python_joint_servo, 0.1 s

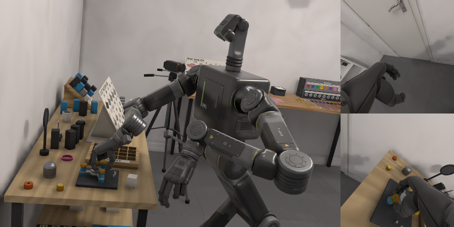R joints 55 16 -74 97 19 -99 89, 482 -35 65, 0 0 -100, 93 -36 0, 20, tips 6 29 123, 24 64 125, 7 65 125, -10 43 56, -22 41 51. L joints 33 69 -46 137 32 -98 92, 358 323 133, 0 0 -100, -81 -59 0, 45, tips 15 -17 124, 24 -77 126, 7 -76 126, -10 -40 66, -22 -39 60. Torso joints 331. Base. Camera 832 1214 690, -42 -87 -27, -91 40 14
right.servo_j([0.968, 0.286, -1.293, 1.698, 0.336, -1.730, 1.554])
right.gripper.move(0.020)
right.move_thumb(0.006, 0.029, 0.123)
right.move_index(0.024, 0.064, 0.125)
right.move_middle(0.007, 0.065, 0.125)
right.move_ring(-0.010, 0.043, 0.056)
right.move_little(-0.022, 0.041, 0.051)
left.servo_j([0.581, 1.204, -0.802, 2.396, 0.564, -1.706, 1.600])
left.gripper.move(0.045)
left.move_thumb(0.015, -0.017, 0.124)
left.move_index(0.024, -0.077, 0.126)
left.move_middle(0.007, -0.076, 0.126)
left.move_ring(-0.010, -0.040, 0.066)
left.move_little(-0.022, -0.039, 0.060)
torso.move(0.331)
base.move(0.000, 0.000, 0.000)

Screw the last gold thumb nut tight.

right.servo_j([0.997, 0.393, -1.332, 1.769, 0.409, -1.504, 1.326])
right.gripper.move(0.023)
right.move_thumb(0.007, 0.028, 0.123)
right.move_index(0.024, 0.066, 0.125)
right.move_middle(0.007, 0.068, 0.125)
right.move_little(-0.021, 0.041, 0.052)
left.servo_j([0.582, 1.201, -0.803, 2.397, 0.563, -1.709, 1.600])
left.move_index(0.024, -0.076, 0.125)
left.move_middle(0.007, -0.076, 0.125)
left.move_ring(-0.010, -0.041, 0.066)
left.move_little(-0.021, -0.039, 0.060)
